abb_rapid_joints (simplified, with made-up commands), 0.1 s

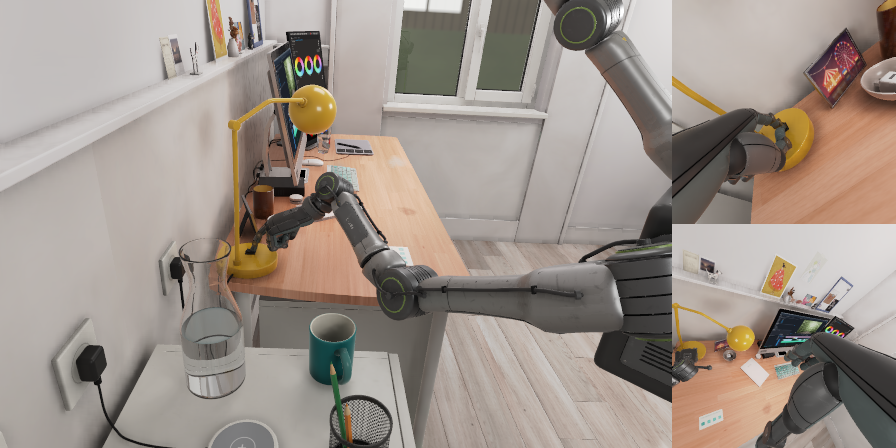R joints 130 20 24 15 -115 14, 687 -107 698, 0 0 -100, 100 0 0, 114, tips 18 -13 147, 25 124 148, 5 125 149, -15 125 145, -33 123 122. L joints 59 6 60 -23 -90 49, 879 239 36, 8 8 -99, -74 -67 -11, 0, tips 39 -93 113, 35 -132 144, 7 -48 76, -12 -45 70, -26 -45 65. Torso joints 543. Camera 64 897 629, 62 -66 -43, -71 -70 5
T_ROB_R: MoveAbsJ [129.8,20.3,23.9,15.0,-115.3,13.8], v10, fine, tool0;
T_ROB_R: g_MoveTo 114.2;
T_ROB_R: Set_thumb [17.7,-12.7,147.0];
T_ROB_R: Set_index [25.1,124.1,148.4];
T_ROB_R: Set_middle [4.7,124.7,149.1];
T_ROB_R: Set_ring [-14.9,125.1,144.7];
T_ROB_R: Set_little [-33.4,123.0,122.4];
T_ROB_L: MoveAbsJ [59.2,5.5,59.9,-23.4,-89.6,49.4], v10, fine, tool0;
T_ROB_L: g_MoveTo 0.0;
T_ROB_L: Set_thumb [38.8,-92.7,112.9];
T_ROB_L: Set_index [34.8,-132.1,143.7];
T_ROB_L: Set_middle [6.7,-48.0,76.3];
T_ROB_L: Set_ring [-11.6,-44.5,70.1];
T_ROB_L: Set_little [-26.4,-44.6,65.1];
Set_torso [543.3];

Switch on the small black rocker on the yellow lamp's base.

T_ROB_R: MoveAbsJ [129.8,20.4,24.3,15.0,-115.6,13.8], v20, fine, tool0;
T_ROB_L: MoveAbsJ [60.5,5.5,63.0,-22.5,-94.6,47.6], v150, fine, tool0;
T_ROB_L: Set_thumb [39.1,-93.0,113.5];
T_ROB_L: Set_index [35.1,-127.8,145.5];
T_ROB_L: Set_middle [6.7,-47.6,76.5];
T_ROB_L: Set_ring [-11.6,-44.6,69.9];
T_ROB_L: Set_little [-26.1,-44.2,65.7];
